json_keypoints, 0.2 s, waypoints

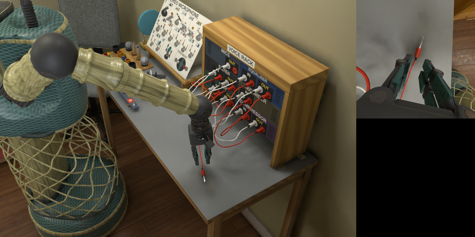R 759 -304 873, 5 1 -100, -97 -26 -5, 27. Camera 834 -1209 1827, -13 75 -65, 99 15 -3
{"arm": {"points": [753.2, -305.3, 993.2, 781.9, -298.0, 874.5, 736.2, -310.1, 872.1]}}

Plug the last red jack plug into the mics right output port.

{"arm": {"points": [754.3, -304.7, 969.6, 782.3, -296.8, 850.8, 736.6, -309.3, 848.7]}}
